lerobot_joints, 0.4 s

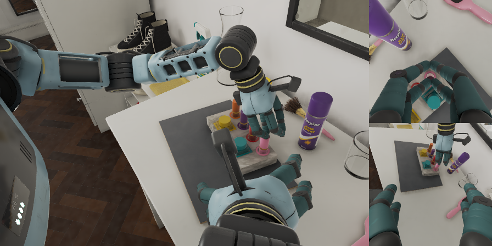R joints 28 36 -8 136 73 -94 62, 423 -111 252, 39 64 -66, 92 -23 32, 112, tips 19 -66 131, 19 66 131, -19 66 131, -19 -66 131. L joints 55 23 -46 87 51 -88 94, 591 80 116, 33 -27 -91, -64 -77 0, 0, tips 19 5 132, 19 -8 132, -19 -6 131, -19 8 131. Torso joints 622. Camera 305 -282 572, 16 71 -69, 95 -31 -10
{"right_j1.pos": 27.9, "right_j2.pos": 36.0, "right_j3.pos": -7.8, "right_j4.pos": 136.2, "right_j5.pos": 73.0, "right_j6.pos": -93.6, "right_j7.pos": 62.3, "right_grip.pos": 100, "right_thumb_x.pos": 18.6, "right_thumb_y.pos": -65.8, "right_thumb_z.pos": 131.2, "right_index_x.pos": 18.6, "right_index_y.pos": 65.7, "right_index_z.pos": 131.2, "right_middle_x.pos": -18.6, "right_middle_y.pos": 65.7, "right_middle_z.pos": 131.2, "right_ring_x.pos": -18.6, "right_ring_y.pos": -65.7, "right_ring_z.pos": 131.2, "left_j1.pos": 54.7, "left_j2.pos": 22.5, "left_j3.pos": -45.7, "left_j4.pos": 87.0, "left_j5.pos": 51.2, "left_j6.pos": -87.5, "left_j7.pos": 93.6, "left_grip.pos": 0, "left_thumb_x.pos": 18.6, "left_thumb_y.pos": 5.4, "left_thumb_z.pos": 131.6, "left_index_x.pos": 18.6, "left_index_y.pos": -7.6, "left_index_z.pos": 131.6, "left_middle_x.pos": -18.6, "left_middle_y.pos": -5.7, "left_middle_z.pos": 131.2, "left_ring_x.pos": -18.6, "left_ring_y.pos": 7.9, "left_ring_z.pos": 131.3, "t1.pos": 622.2}

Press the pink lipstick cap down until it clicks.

{"right_j1.pos": 28.3, "right_j2.pos": 35.9, "right_j3.pos": -8.3, "right_j4.pos": 135.5, "right_j5.pos": 72.8, "right_j6.pos": -93.6, "right_j7.pos": 62.0, "right_grip.pos": 100, "right_thumb_x.pos": 18.6, "right_thumb_y.pos": -65.8, "right_thumb_z.pos": 131.2, "right_index_x.pos": 18.6, "right_index_y.pos": 65.7, "right_index_z.pos": 131.2, "right_middle_x.pos": -18.6, "right_middle_y.pos": 65.7, "right_middle_z.pos": 131.2, "right_ring_x.pos": -18.6, "right_ring_y.pos": -65.7, "right_ring_z.pos": 131.2, "left_j1.pos": 53.6, "left_j2.pos": 22.0, "left_j3.pos": -46.3, "left_j4.pos": 84.9, "left_j5.pos": 50.4, "left_j6.pos": -85.3, "left_j7.pos": 92.5, "left_grip.pos": 0, "left_thumb_x.pos": 18.6, "left_thumb_y.pos": 0.7, "left_thumb_z.pos": 129.7, "left_index_x.pos": 18.6, "left_index_y.pos": -0.6, "left_index_z.pos": 128.6, "left_middle_x.pos": -18.6, "left_middle_y.pos": -0.7, "left_middle_z.pos": 129.4, "left_ring_x.pos": -18.6, "left_ring_y.pos": 3.1, "left_ring_z.pos": 129.3, "t1.pos": 621.5}
